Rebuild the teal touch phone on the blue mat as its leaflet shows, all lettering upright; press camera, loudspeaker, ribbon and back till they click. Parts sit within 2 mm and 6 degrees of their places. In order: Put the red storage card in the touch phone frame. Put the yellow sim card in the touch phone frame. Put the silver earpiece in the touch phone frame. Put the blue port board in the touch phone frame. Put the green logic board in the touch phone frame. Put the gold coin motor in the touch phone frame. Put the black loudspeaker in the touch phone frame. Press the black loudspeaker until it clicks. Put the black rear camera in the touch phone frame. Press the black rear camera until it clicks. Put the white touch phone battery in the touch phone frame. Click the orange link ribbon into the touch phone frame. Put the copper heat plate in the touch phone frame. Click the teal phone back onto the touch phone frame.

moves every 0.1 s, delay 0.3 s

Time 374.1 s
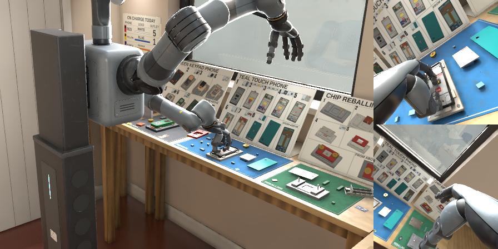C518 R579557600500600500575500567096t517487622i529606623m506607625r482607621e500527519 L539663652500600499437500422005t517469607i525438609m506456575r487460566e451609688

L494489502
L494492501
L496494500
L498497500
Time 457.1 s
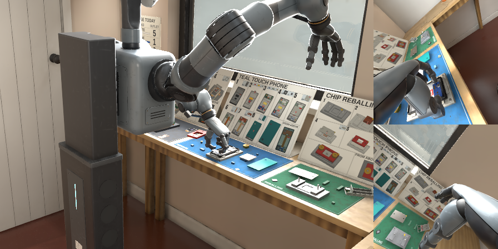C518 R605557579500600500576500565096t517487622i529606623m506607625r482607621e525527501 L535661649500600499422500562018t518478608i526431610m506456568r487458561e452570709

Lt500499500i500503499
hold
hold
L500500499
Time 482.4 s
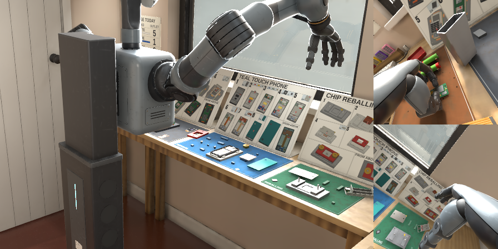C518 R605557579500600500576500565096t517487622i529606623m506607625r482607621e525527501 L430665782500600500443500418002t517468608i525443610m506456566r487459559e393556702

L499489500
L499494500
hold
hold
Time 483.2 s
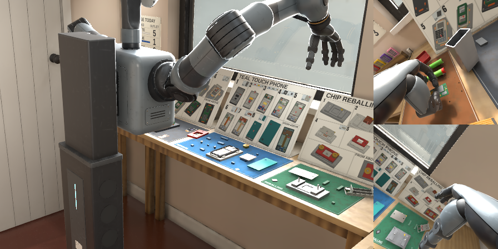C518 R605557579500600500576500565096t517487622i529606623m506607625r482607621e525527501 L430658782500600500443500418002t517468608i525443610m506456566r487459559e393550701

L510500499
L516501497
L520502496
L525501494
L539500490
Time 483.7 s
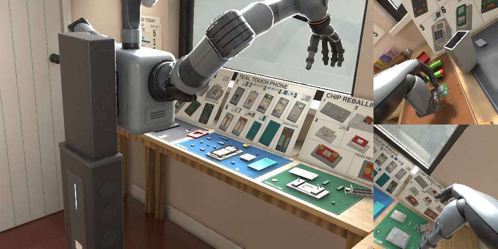C518 R605557579500600500576500565096t517487622i529606623m506607625r482607621e525527501 L432658782500600500443500418002t517468608i525443610m506456566r487459559e394551701

L566501479e512508508
L594499464e524507513
L608493450e532507515
L603488437
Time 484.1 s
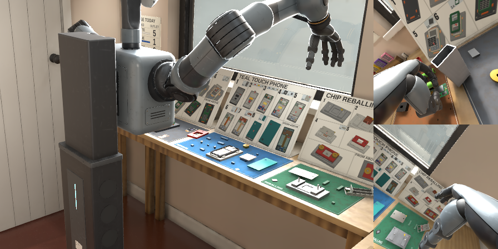C518 R605557579500600500576500565096t517487622i529606623m506607625r482607621e525527501 L444658779500600500443500418002t517468608i525443610m506456566r487459559e394553702

L595481427500502500500t501495497r500499499
L586487410t505502503i500506498e534514511
R501500499 L573472418501502500500t501500501e531515508
R500500500 L497501504500500500500i500502500e500500500
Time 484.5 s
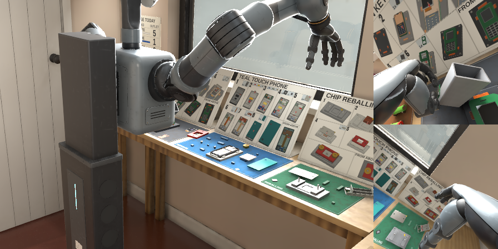C518 R605557579500600500576500565096t517487622i529606623m506607625r482607621e525527501 L485653763500600502444502417000t513462604i525443609m506456566r487459559e405555707

Lt500498500i500502500
R496498504 L476508525m500499499
Lt500497499i500502499
R502502498 L500500500i500502499
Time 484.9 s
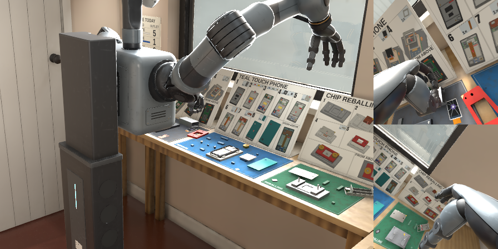C518 R606558577500600500577500564096t517487622i529606623m506607625r482607621e524527500 L511649739499600501441500419000t518463606i524449607m506456566r487458558e416559711

hold
Lt500500502i500499503
L498501502t499509511i501485514m500501502r500500501
Lt497528517i503463518m500501505r500501503
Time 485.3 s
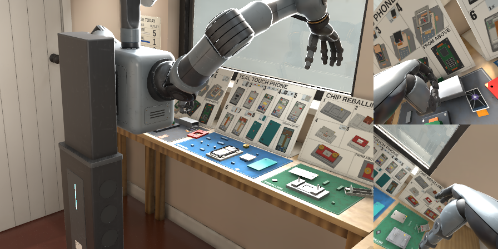C518 R605557579500600500576500565096t517487622i529606623m506607625r482607621e525527501 L505651745500600500442500419000t517462606i524450608m506455565r487458558e413558710

Lt500541514i504455512m500501508r500501505
Lt501539504i503463501m500501507r500501506
Lt502522499m500500505r500501505
Lt501511498i501493498r500501504
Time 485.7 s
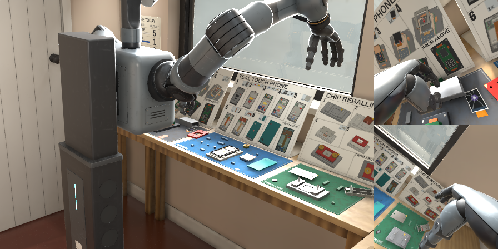C518 R605557579500600500576500565096t517487622i529606623m506607625r482607621e524527501 L505651745500600500442500419012t516472618i525432623m506456567r487458559e413558710

Lt500505499
Lt500503499
hold
Lt500497501i500503501
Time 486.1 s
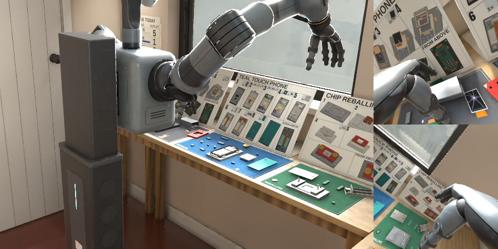C518 R605558579500600500576500565096t517487622i529606623m506607625r482607621e524527501 L505651745500600500442500419066t517510623i529398625m506457574r487460566e413558710

L500499498502500502500t500491502i499509501
L500498497504501503500t500486502i499511501
L500497495507502506500t500488501i499512500
L500497493510502508500t500490500i499511500
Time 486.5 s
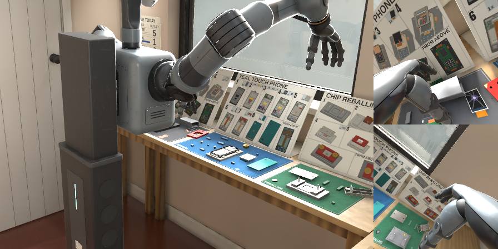C518 R605558579500600500576500565096t517487622i529606623m506607625r482607621e524527501 L505651745500600500442500419070t517512622i529396624m506456575r487460567e413558710

L502498492511502509500t500491500i499509500
L503498493510502509500t500492500i499508500m500500499r500500499
L503499494510502508500t500501500i500501500m500500501r500499500
L503500495511503508500t500501500i500501500m500500501r500500501
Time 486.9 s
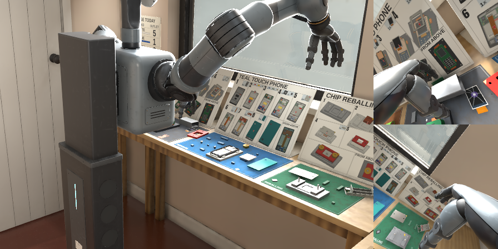C518 R605557579500600500576500565096t517487622i529606623m506607625r482607621e524527501 L505650743492599510440503420047t517497624i527411625m506456575r487460567e415558710

L504502496511503509500t500487499i499514498m500500499r500500499e519501502
L506503497510502509500t500502500i500500499m500500499r500501500
L508503498510502509500t500501500i500498500
L508504498510502509500i501492501m500500501r500500501
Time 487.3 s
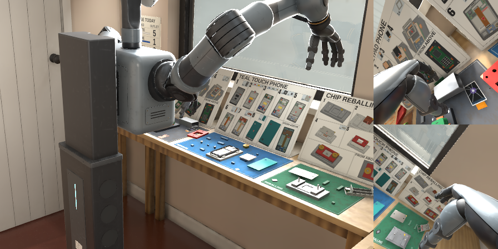C518 R605558579500600500576500565096t517487622i529606623m506607625r482607621e524527501 L506650741480595525436507423040t517493624i527417625m506456575r487460567e421560711

L508505499510502508500t500500499
L507505500510502507500
L506504500507502506500
L504502500504501504500
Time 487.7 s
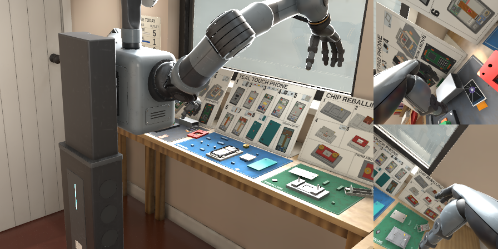C518 R605558579500600500576500565096t517487622i529606623m506607625r482607621e524527501 L508651741468586540433509427037t517491624i527419625m506456574r487460567e430562712

hold
L500500500501500500500
hold
hold
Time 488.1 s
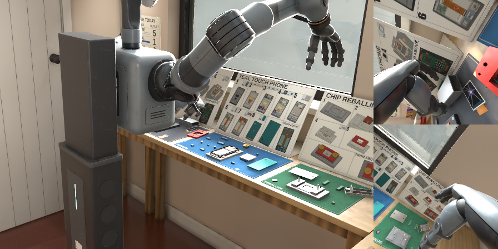C518 R605558579500600500576500565096t517487622i529606623m506607625r482607621e524527501 L510652741462578549430510430037t517490623i527417625m506456575r487460567e437565712

L501504500500499501500
L502507501499499502500
L502507501
L501506500
